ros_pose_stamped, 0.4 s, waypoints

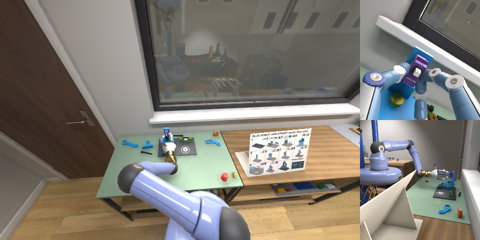R 621 187 945, 100 8 5, 8 -100 1, 12, tips 0 -25 150, 6 6 146, -7 6 146. Base. Camera 24 145 1623, 74 -6 -66, -8 -100 0
pose: {position: {x: 0.6214, y: 0.1871, z: 0.9446}, orientation: {x: -0.689, y: -0.031, z: -0.724, w: 0.025}}
gripper: {position: 0.0124}
thumb: {thumb_x: 0.0000, thumb_y: -0.0254, thumb_z: 0.1503}
index: {index_x: 0.0064, index_y: 0.0056, index_z: 0.1458}
middle: {middle_x: -0.0068, middle_y: 0.0055, middle_z: 0.1458}
base: {forward: 0.0000, left: 0.0000, turn_left: 0.000}

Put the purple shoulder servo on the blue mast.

pose: {position: {x: 0.6257, y: 0.1872, z: 0.9447}, orientation: {x: -0.688, y: -0.031, z: -0.724, w: 0.025}}
gripper: {position: 0.0000}
thumb: {thumb_x: 0.0000, thumb_y: -0.0135, thumb_z: 0.1465}
index: {index_x: 0.0003, index_y: -0.0004, index_z: 0.1416}
middle: {middle_x: -0.0013, middle_y: -0.0014, middle_z: 0.1418}
base: {forward: 0.0000, left: -0.0003, turn_left: 0.000}
